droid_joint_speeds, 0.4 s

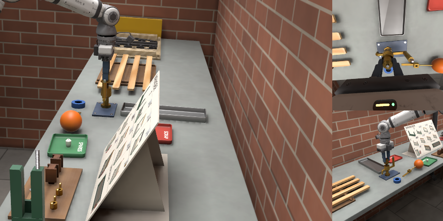R joints -49 40 73 0 67 37, 486 481 129, 1 0 -100, 20 -98 0, 26. Torso joints 452. Camera 1023 -1226 636, -16 93 -33, 98 20 7

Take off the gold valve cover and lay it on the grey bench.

[-0.22, -0.01, 0.06, 0.00, -0.04, 0.22, 1.00, 0.000]
